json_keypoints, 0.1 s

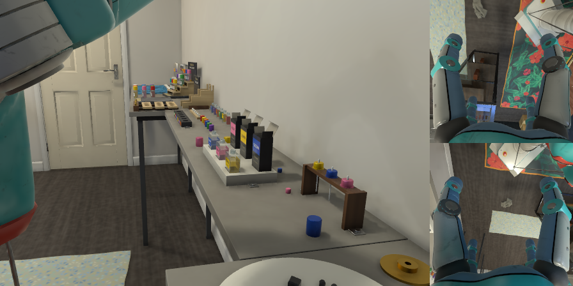R 288 13 324, 0 0 -100, 0 100 0, 126, tips 0 -73 123, 72 0 123, 0 72 123, -72 0 123. L 310 374 312, 0 0 -100, 0 -100 0, 126, tips 0 73 123, 73 0 123, 0 -73 123, -73 0 123. Base. Camera -155 -567 321, 88 41 -25, 42 -91 1
{"right": {"points": [288.4, 12.6, 443.8, 288.3, -60.5, 323.8, 288.2, 85.6, 323.8], "thumb": [0.0, -72.5, 123.2], "index": [72.4, 0.0, 123.3], "middle": [0.0, 72.4, 123.3], "ring": [-72.4, 0.0, 123.3]}, "left": {"points": [310.4, 374.4, 431.9, 310.5, 301.3, 312.0, 310.4, 447.4, 311.9], "thumb": [0.0, 72.7, 123.1], "index": [72.8, 0.0, 123.1], "middle": [0.0, -72.8, 123.1], "ring": [-72.8, 0.0, 123.1]}, "base": [0.0, 0.0, 0.000]}

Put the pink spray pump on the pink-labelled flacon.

{"right": {"points": [289.6, 12.3, 443.6, 289.4, -60.7, 323.5, 289.3, 85.4, 323.6]}, "left": {"points": [312.0, 373.9, 431.8, 311.9, 300.8, 311.9, 311.8, 446.9, 311.8]}, "base": [4.4, 0.5, -0.012]}
